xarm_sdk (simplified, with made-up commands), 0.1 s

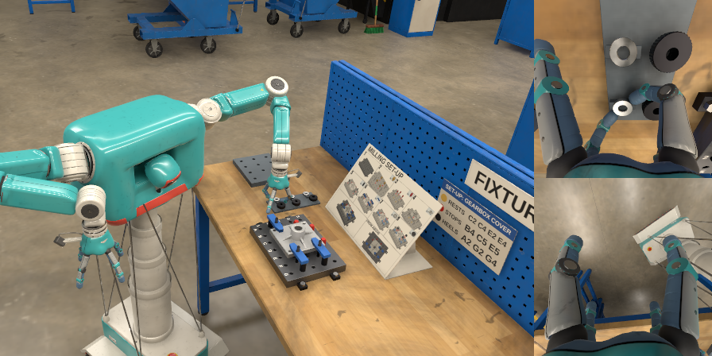R 289 -360 166, -1 0 -100, -17 98 0, 126, tips 0 -73 123, 72 0 123, 0 72 123, -72 0 123. L 304 403 12, 0 -1 -100, 95 32 0, 26, tips 0 20 111, 96 0 108, 0 -19 111, -96 0 109. Base. Camera 1200 -866 1079, -51 68 -53, 77 63 6
right.set_servo_cartesian([288.8, -359.7, 166.3, 179.9, -0.5, -170.0])
right.set_gripper_position(850)
right.move_thumb(0.0, -72.6, 123.2)
right.move_index(72.4, 0.0, 123.3)
right.move_middle(0.0, 72.4, 123.3)
right.move_ring(-72.4, 0.0, 123.3)
left.set_servo_cartesian([303.9, 402.8, 12.5, -179.9, 0.4, 108.5])
left.set_gripper_position(173)
left.move_thumb(0.0, 19.9, 111.2)
left.move_index(96.3, 0.0, 108.5)
left.move_middle(0.0, -19.1, 111.2)
left.move_ring(-95.9, 0.0, 108.9)
base.move(0.0, 0.0, 0.0)

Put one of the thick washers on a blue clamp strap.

right.set_servo_cartesian([288.9, -359.7, 166.3, 179.9, -0.5, -170.0])
right.move_thumb(0.0, -72.5, 123.2)
right.move_index(72.3, 0.0, 123.3)
right.move_middle(0.0, 72.3, 123.3)
right.move_ring(-72.3, 0.0, 123.3)
left.set_gripper_position(125)
left.move_thumb(0.0, 16.4, 111.2)
left.move_index(96.2, 0.0, 108.6)
left.move_middle(0.0, -14.1, 111.2)
left.move_ring(-96.1, 0.0, 108.8)
